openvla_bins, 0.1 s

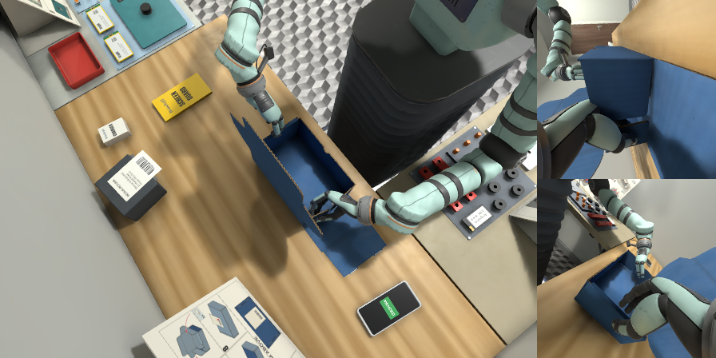R 9 -133 831, 5 32 95, 56 78 -29, 20, tips 13 24 104, 18 56 106, 3 56 106. L 116 91 818, -63 57 52, 60 79 -13, 0, tips 12 -33 104, 17 -41 104, 3 -45 104. Base. Camera 841, -5 -32 -95

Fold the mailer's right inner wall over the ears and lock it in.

129 129 127 128 129 132 87 128 124 128 128 132 128 128 131 128 128 128 128 129 133 131 0 125 138 134 128 123 131 128 124 130 128 128 128
